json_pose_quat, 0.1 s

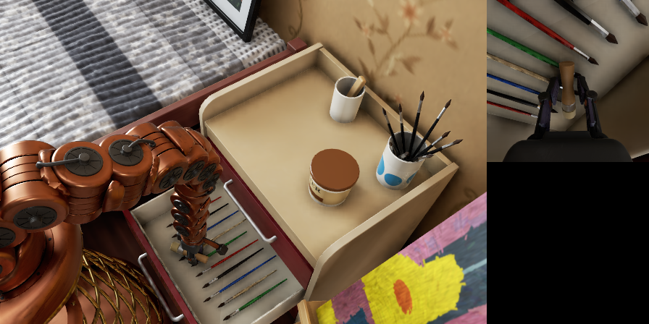R 434 -43 29, -4 -1 -100, -94 -35 4, 34. Camera 113 -528 1369, 41 38 -83, 69 -72 1
{"arm": {"position": [0.434, -0.043, 0.029], "rotation": [0.013, 0.822, -0.569, -0.013], "gripper": 0.034}}

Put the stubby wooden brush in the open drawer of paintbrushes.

{"arm": {"position": [0.434, -0.042, 0.050]}}
